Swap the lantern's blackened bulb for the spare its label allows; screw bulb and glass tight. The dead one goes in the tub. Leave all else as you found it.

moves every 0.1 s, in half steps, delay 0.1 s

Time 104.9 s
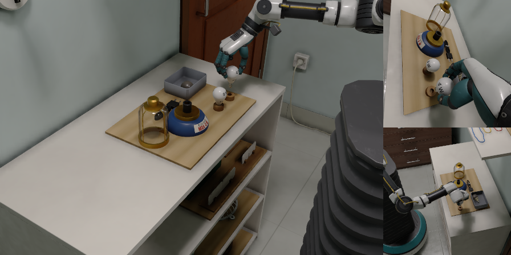C535 R536667569500600500410500457039t515518624i524572626m506571625r490541562l479540556e625607544

R446444441500440500500t500515497r500500497l500500498
R431476425500440500500l500500498
R423496414498440500500r500501497l500501498
R423502414500440498500l500501498
R426504416500440498500
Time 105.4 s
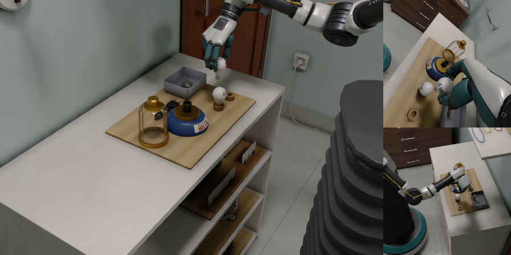C535 R522658554499600500440499420038t515518624i524572626m506571626r490541558l479541553e603617535

R426502418500442500500
R438500428502448500500r500501499
R450500440502456500500
R466498457502470500500
R478498469500480500500
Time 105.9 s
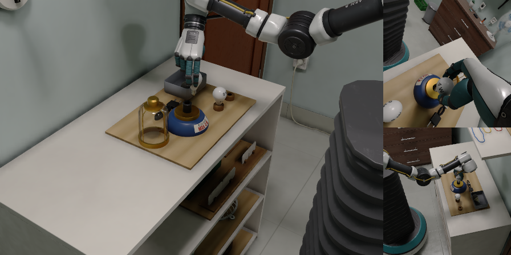C535 R503660534500600500487500401038t515518624i524572626m506571626r490542556l478541551e567613515

R489498484500490500500
hold
R502496498
R504496497500500502500
hold
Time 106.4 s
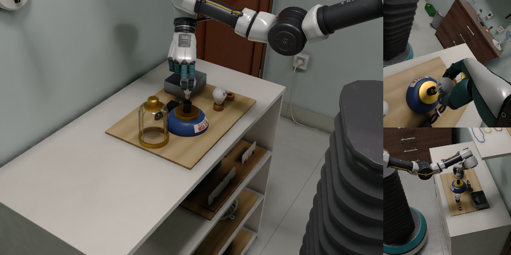C535 R501660531500600500494500400038t515518624i524572626m506571626r490542556l478541551e564611513

hold
R502500498500484500500
R503506495500472500500
R503514493500478500500
R504520497502492500500
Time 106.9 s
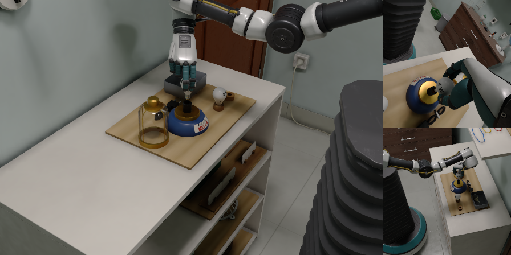C535 R501661531500600499504499400038t515518624i524572626m506571626r490542556l478541551e561608512

R504518497
R504514497
R502508498
R502504498
R504500497
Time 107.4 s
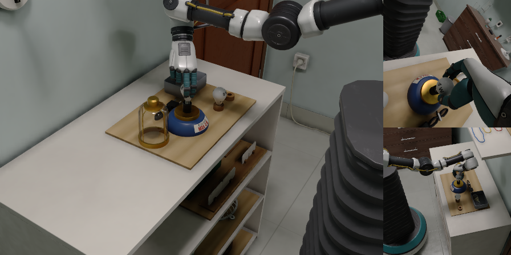C535 R501666531500600500508500400038t514519624i524572626m506572626r490542556l478541551e559606511

hold
R504500497
hold
hold
Rt502516497i500492498m500490497r499501499
